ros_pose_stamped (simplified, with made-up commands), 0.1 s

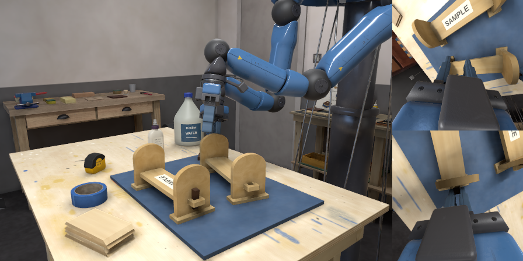R 505 -161 117, 33 32 -89, 93 -27 25, 13. L 633 -22 201, 27 14 -95, -62 -73 -28, 34. Base. Camera 1161 676 412, -56 -80 -24, -82 58 -2
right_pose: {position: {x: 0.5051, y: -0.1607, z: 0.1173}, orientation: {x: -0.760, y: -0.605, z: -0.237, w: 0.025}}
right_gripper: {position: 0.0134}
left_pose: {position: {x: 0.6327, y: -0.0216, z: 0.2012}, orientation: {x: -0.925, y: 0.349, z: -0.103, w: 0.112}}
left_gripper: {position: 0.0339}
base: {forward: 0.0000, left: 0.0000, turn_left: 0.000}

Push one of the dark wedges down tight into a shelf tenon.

right_pose: {position: {x: 0.5040, y: -0.1594, z: 0.1140}, orientation: {x: -0.760, y: -0.604, z: -0.236, w: 0.029}}
right_gripper: {position: 0.0004}
left_pose: {position: {x: 0.6326, y: -0.0214, z: 0.2012}, orientation: {x: -0.925, y: 0.349, z: -0.102, w: 0.112}}
base: {forward: 0.0000, left: -0.0001, turn_left: 0.000}
